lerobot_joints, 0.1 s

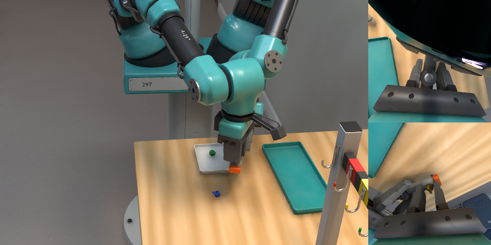R joints -14 65 49 160 -73 -40, 765 22 136, 0 0 -100, 87 -49 0, 22. L joints -12 46 93 108 -14 -123, 707 43 117, 62 -16 -77, -26 -97 0, 32. Camera 1777 -190 868, -84 8 -54, 8 100 2
{"right_j1.pos": -14.2, "right_j2.pos": 64.7, "right_j3.pos": 49.1, "right_j4.pos": 159.8, "right_j5.pos": -72.6, "right_j6.pos": -39.6, "right_grip.pos": 23, "left_j1.pos": -12.2, "left_j2.pos": 45.6, "left_j3.pos": 92.9, "left_j4.pos": 108.1, "left_j5.pos": -14.4, "left_j6.pos": -122.8, "left_grip.pos": 34}

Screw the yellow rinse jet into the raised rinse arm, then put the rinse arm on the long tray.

{"right_j1.pos": -14.2, "right_j2.pos": 64.7, "right_j3.pos": 49.0, "right_j4.pos": 159.8, "right_j5.pos": -72.7, "right_j6.pos": -54.6, "right_grip.pos": 23, "left_j1.pos": -12.2, "left_j2.pos": 45.6, "left_j3.pos": 93.0, "left_j4.pos": 108.1, "left_j5.pos": -14.4, "left_j6.pos": -122.8, "left_grip.pos": 0}
